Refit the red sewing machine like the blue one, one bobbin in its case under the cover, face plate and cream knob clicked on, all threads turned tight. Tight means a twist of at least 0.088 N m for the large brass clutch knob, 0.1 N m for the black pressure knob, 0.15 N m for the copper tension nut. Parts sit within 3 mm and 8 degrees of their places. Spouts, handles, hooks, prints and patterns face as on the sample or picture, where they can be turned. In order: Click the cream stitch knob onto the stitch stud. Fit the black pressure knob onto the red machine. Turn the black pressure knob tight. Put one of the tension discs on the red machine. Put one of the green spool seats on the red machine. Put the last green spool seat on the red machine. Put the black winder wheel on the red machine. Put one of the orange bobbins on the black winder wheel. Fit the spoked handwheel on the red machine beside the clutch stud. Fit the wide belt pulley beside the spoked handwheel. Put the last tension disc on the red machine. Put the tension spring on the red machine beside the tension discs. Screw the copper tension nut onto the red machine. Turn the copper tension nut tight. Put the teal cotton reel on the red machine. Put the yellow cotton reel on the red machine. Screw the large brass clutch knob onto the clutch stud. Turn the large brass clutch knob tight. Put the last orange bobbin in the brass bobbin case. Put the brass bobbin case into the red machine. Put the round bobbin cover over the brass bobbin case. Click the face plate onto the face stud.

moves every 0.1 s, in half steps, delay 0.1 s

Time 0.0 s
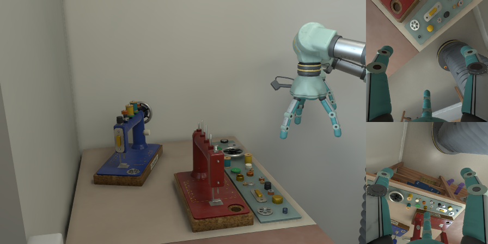C516 R612590602500600500499500400142t500418647i571541647m429541647e635552665 L580584513500600500501500600142t500582647i571459647m429459647e636539472

R503498500 L503498500
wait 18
R503492500 L503492500
R503482500e499486499 L503480500e496486504
R503464500e499468499 L503464500e496468504
R503446500e499450499 L503446500e495452506
R503436500e500442497 L504436501e498444509
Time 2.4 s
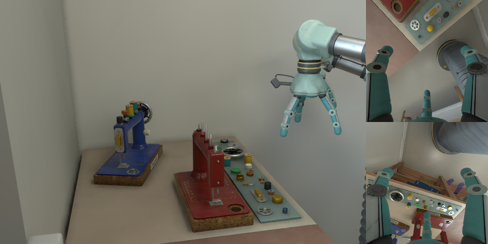C516 R612589602500600500499500400142t500418647i571541647m429541647e635550665 L580583513500600500501500600142t500582647i571459647m429459647e636537472

R503436500e500442497 L504436501e496444510
R501440501e500446497 L503440500e498446509
R501448501e499452499 L503448500e495452506
R501450501e499454499 L501450501e495454506
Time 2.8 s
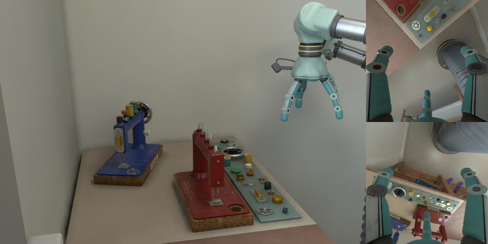C516 R612578602500600500499500400142t500418647i571541647m429541647e636539665 L580572513500600500501500600142t500582647i571459647m429459647e636526473

R503452500e499454499 L501450501e495456506
R503450500e499454499 L503450500e495456506
R503458500e497460500 L503458500e494460503
R503472500e494472500 L503472500e493470499
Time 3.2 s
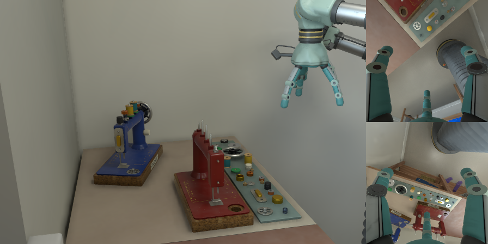C516 R612568602500600500499500400142t500418647i571541647m429541647e636531665 L580562513500600500501500600142t500582647i571459647m429459647e636518473

R503488500 Le494486500
L503496500
hold
hold
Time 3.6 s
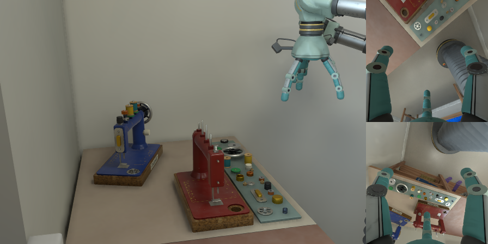C516 R612565602500600500499500400142t500418647i571541647m429541647e635527665 L580559513500600500501500600142t500582647i571459647m429459647e636514472

hold
hold
B502501499
B509505497
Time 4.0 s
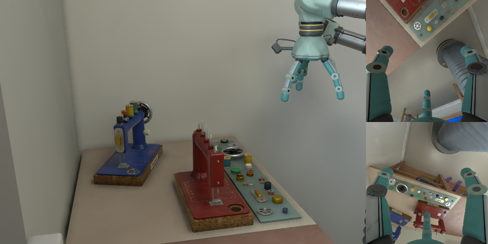C516 R612565602500600500499500400142t500418647i571541647m429541647e635527665 L580559513500600500501500600142t500582647i571459647m429459647e636514472

B518510494
B528516491
B536520488
B543524485
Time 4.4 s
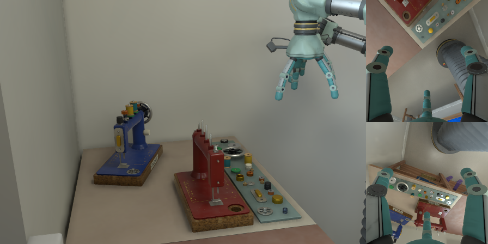C516 R607565601500600500497500400142t500418647i571541647m429541647e630527663 L574558513500600500503500600142t500582647i571459647m429459647e629514470

B548527483
B552529482
B553529482
B553529482
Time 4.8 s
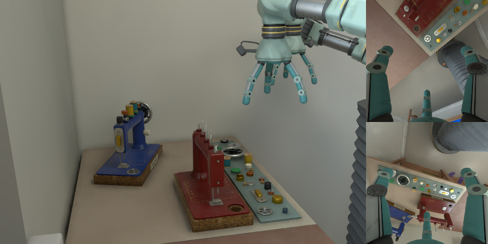C516 R589565596500600500493500400142t500418647i571541647m429541647e616527657 L552559508500600500507500600142t500582647i571459647m429459647e606514464

B551528483
B547526484
B541523486
B534519488
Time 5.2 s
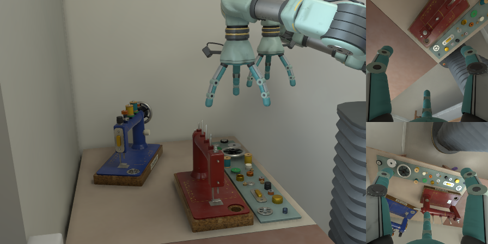C516 R572565591500600500488500401142t500418647i571541647m429541647e600527651 L532559506500600500511500599142t500582647i571459647m429459647e581514459

B526515491
B517510494
hold
hold
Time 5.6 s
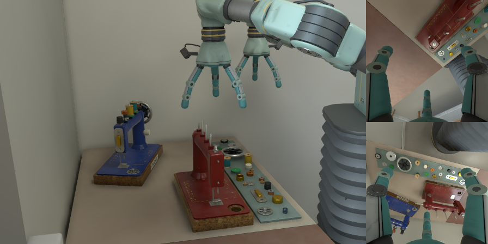C516 R560565589501600500485500401142t500418647i571541647m429541647e592527648 L516559504501600500515500599142t500582647i571459647m429459647e567513456

hold
hold
hold
hold
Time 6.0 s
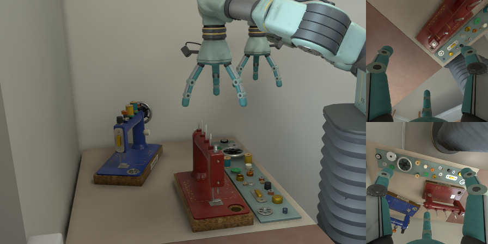C516 R561565589500600500485500401142t500418647i571541647m429541647e591527648 L517558505500600500515500599142t500582647i571459647m429459647e567513456

hold
hold
hold
hold
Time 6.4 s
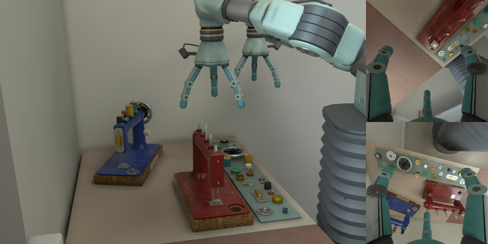C516 R559565589501600500485500401142t500418647i571541647m429541647e591527648 L516559505500600500515500599142t500582647i571459647m429459647e566514457

hold
hold
hold
R503500500500498500500
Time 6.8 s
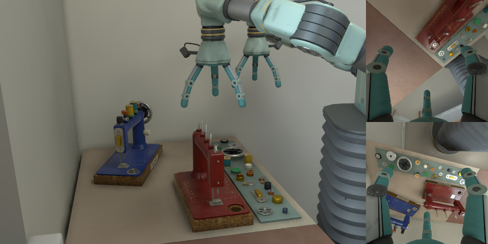C516 R560565589500600500485500401142t500418647i571541647m429541647e591527648 L516559505500600500515500599142t500582647i571459647m429459647e566514456

R504500498499496499500
R507504495496490499500
R508506494494486497500e503504506
R511510491490478496500e506502508
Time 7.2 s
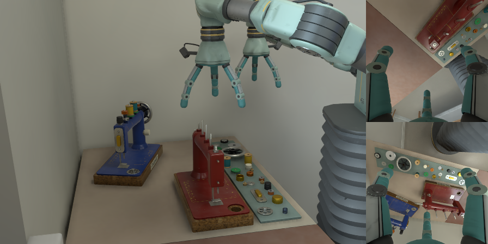C516 R560566589501600499487499401142t500418647i571541647m429541647e591528648 L516559505500600500515500599142t500582647i571459647m429459647e566514456

R515514489488474495500e509500511
R516516485483470495500e508508512
R520518481480466495500e508512515
R524518476476462494500e511512518
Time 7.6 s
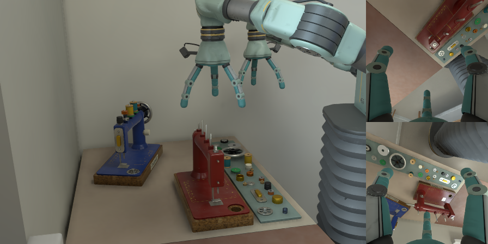C516 R562568587504600493502493400142t500418647i571541647m429541647e593528650 L516559505500600500515500599142t500582647i571459647m429459647e566514456

R529518472470458494500e512512519
R531518466464458494500e515514522
R535514462459458495500e517516523
R538510456455460496500e517516523
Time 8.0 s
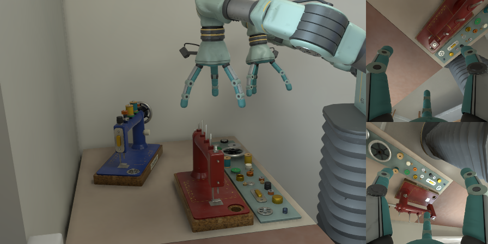C516 R566572581511597477525475406142t500418647i571541647m429541647e595530654 L516559505500600500515500599142t500582647i571459647m429459647e566514456

R539502452448464498500e519518526
R537494447443468500500e521518527
R534486445438472503500e522518526
R529478445434478504500e524520527
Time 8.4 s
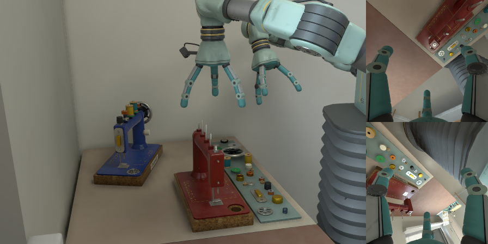C516 R573573572520586453545449426142t500418647i571541647m429541647e599532658 L516559505500600500515500599142t500582647i571459647m429459647e566513456

R520470445432488506500e525522529
R509462451431498507500e528522529
R495454458433508511500e531524531
R482452467434518513500e531524528
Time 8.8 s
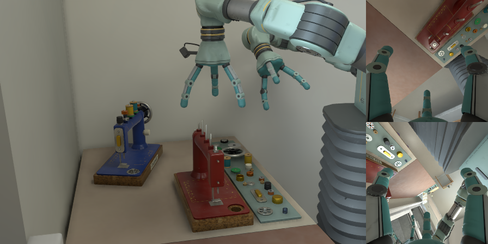C516 R577568562524562425553427456142t500418647i571541647m429541647e604535663 L516559505500600500515500599142t500582647i571459647m429459647e566513456

R465452479440528512500e531524528
R450462492447538511500e532522527
R435470506454548512500e532520524
R426484522464554510500e535524527
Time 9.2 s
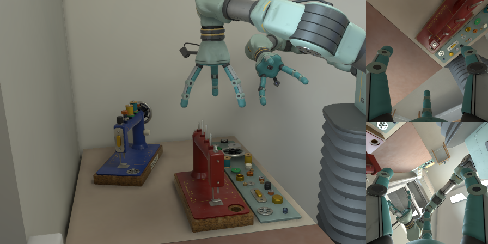C516 R571559557507531405555419478142t500418647i571541647m429541647e610539668 L516559505500600500515500599142t500582647i571459647m429459647e566513456

R419498537473560508500e534522523
R419518553485562505500e535524524
R421536566494564500500e533520520
R427556577504562496500
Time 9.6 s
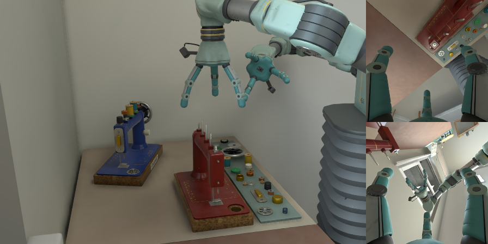C516 R558557561477514404552418476142t500418647i571541647m429541647e616542673 L516559505500600500515500599142t500582647i571459647m429459647e566514456

R438572585514560491500
R454586588521556486500e530518514
R471594590526552483500e530514514
R488602590530544479500e527518512
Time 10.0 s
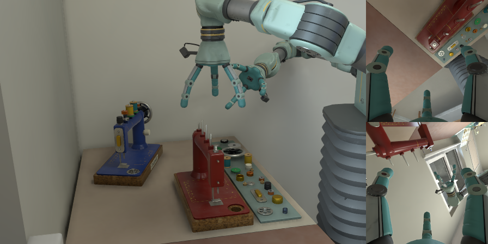C516 R543570578441520422535419453142t500418647i571541647m429541647e623545676 L516559505500600500515500599142t500582647i571459647m429459647e566514457

R502602586533538476500e526510513
R515602581533532473500e525510512
R527598574533526473500e522510509
R537592566533520473500e519512506
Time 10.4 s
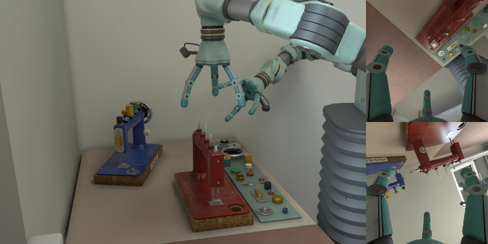C516 R542589594428542444510426433142t500418647i571541647m429541647e629548679 L516558505500600500515500599142t500582647i571459647m429459647e566513456

R542580558530514473500e516508504
R543570551526510475500e514504505
R543560542522508476500e510504504
R541548535519506479500e509504502
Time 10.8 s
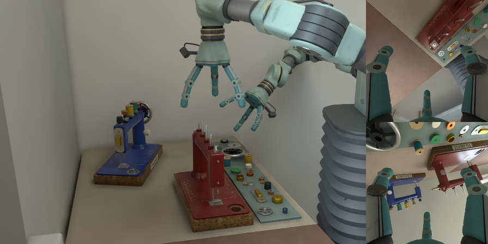C516 R547604605431560459493438422142t500418647i571541647m429541647e633550681 L516559505500600500515500599142t500582647i571459647m429459647e566514457

R536538525516502482500
R529530519512502487500
R519514512508500491500
R512508505
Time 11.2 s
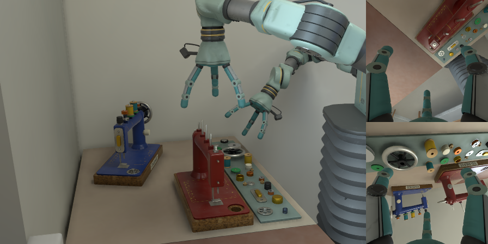C516 R555614612439573469483449416142t500418647i571541647m429541647e636551681 L516559505500600500515500599142t500582647i571459647m429459647e566514457

hold
hold
hold
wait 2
R503494497
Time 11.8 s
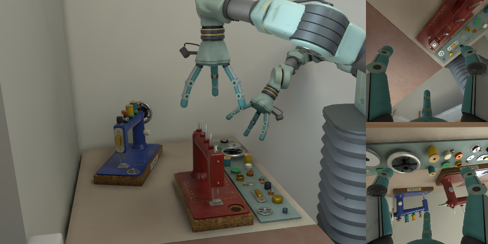C516 R556615613440574470482451415142t500418647i571541647m429541647e636551681 L516559505500600500515500599142t500582647i571459647m429459647e566514457

hold
R501494496
R501496496
hold
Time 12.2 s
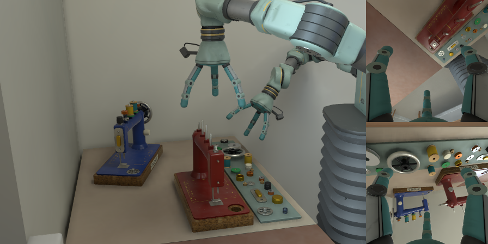C516 R556615613440574470482451415142t500418647i571541647m429541647e636551681 L516559505500600500515500599142t500582647i571459647m429459647e566514457

hold
R506494500t500505500i496498500m504498500 L503484500t500495500i496503500m504503500
R507490501t500512500i490494500m510494500 L503472503500496500500t500488500i489506500m511506500
R511486502i490494500m510494500 L504472517501482501500t500488500i490506500m510506500
R511486502t500509499i491495499m509495499 L503484532501468501500t500490500i491505500m509505500
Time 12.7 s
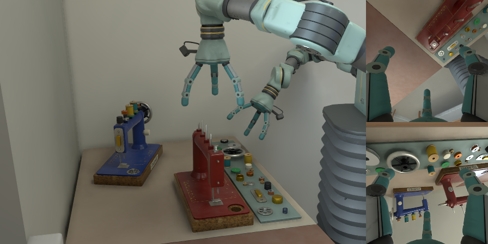C516 R557614613440574470482451415137t500424647i566538647m434538647e636550681 L516557505500600500514500599137t500577647i566462647m434462647e567513458

R513486501503498500500t500506500i491495500m509495500 L502500548503452503500t500494500i490505500m509505500
R511490500506496497500t500506500i490494500m510494500 L501508558502444504500t500495500i490506500m510506500
R508496494510494495500t500506500i490494500m510494500 L501514564503438506500t500495500i491506500m510505500
R504502487511492494500t500507500i490494500m510494500 L500516565503438503500t500494500i491506500m510506500
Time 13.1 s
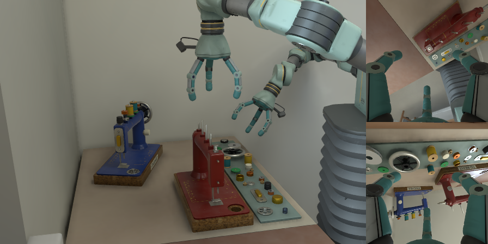C516 R559613613441575470483452414112t500434647i554531647m446531647e638550682 L516556513499600501489499599110t500565647i554469647m446469647e565513462

R501508482514490494500t500507500i490494500m510494500 L500518565506436503500t500493500i490506500m510506500
R498512482515488492500t500508500i490494500m510494500 L500520565506436503500t500492500i490505500m509506500
R498514479517486491500t500508500i490494496m510494496 L501526564506436503500t500491500i496502500m504502500
R498514479517486491500t500509500i490494492m510494492 L501532564506436503500t500491500i496502500m504502500
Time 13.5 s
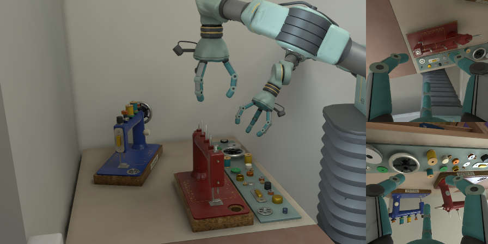C516 R559614611446579473486459410087t500443647i542524647m458524647e633547680 L516559525496600502453496588088t500557647i543476647m457476647e562516470

R498514476518484489500t500509500i489494488m511494488 L503538565506436503500t500492500
R498516476518484489500t500511496i490494489m510494489 L503544565506436503500t500499500i494504499m506504499
R498516476516484488500t500512492i491495493m509495493 L503550565507436501500t500488498i481511495m519511495
R498516476515484489500t500512489i493496497m507496497 L501558564507436501500t500496499i496502499m504502499
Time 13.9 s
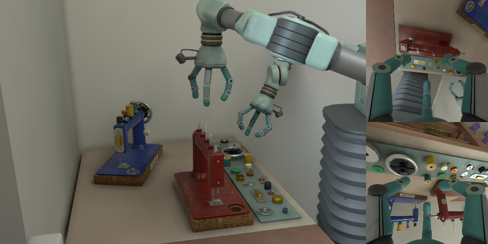C516 R558617608453585477492470405058t500455646i528516635m472516635e623544676 L516566537494600503423493563075t500548647i539478647m461478647e558521477

R496516478515484489500t500512489i496498499m504498499 L501564564507436501500t500486497i489506497m511506497
R498516476516482488500t500510493i497498500m503498500 L501566564507436501500t500503500i511494502m489494502e479568549
R499516477516484488500t500507497 L501568564509436502500t500504501e481568550
R498516476516482488500t500504500i499500500m501500500 L500572562510436501500
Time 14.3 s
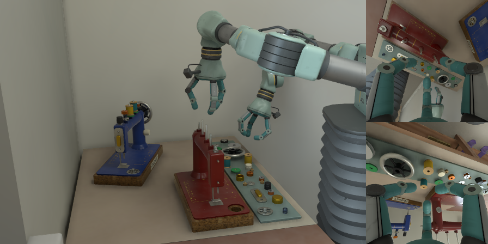C516 R558621605461590480499478402040t500469634i522513633m477513633e614541671 L516575547492600504406491533053t500539645i528484644m472484644e555530485

R499516475514482488500t500499502i492496496m508496496 L500582559509440502500
R498516476514482488500t500494501i499500500m501500500 L498590552507448501500
R499516477514482488500t500503499 L496592537504466501500
R499516477514482488500t500504499i504502502m496502502e453502460 L494586521503482500500
